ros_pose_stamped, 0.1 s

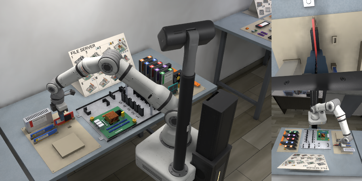R 626 307 47, 0 0 -100, -99 12 0, 2. Base. Camera -610 945 1208, 57 -57 -59, -71 -70 -1
pose: {position: {x: 0.6258, y: 0.3069, z: 0.0467}, orientation: {x: 0.662, y: -0.749, z: -0.001, w: 0.002}}
gripper: {position: 0.0018}
base: {forward: 0.0000, left: 0.0000, turn_left: 0.000}

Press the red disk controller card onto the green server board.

pose: {position: {x: 0.6269, y: 0.3065, z: 0.0584}, orientation: {x: 0.662, y: -0.749, z: -0.001, w: 0.002}}
gripper: {position: 0.0000}
base: {forward: 0.0001, left: 0.0000, turn_left: 0.000}
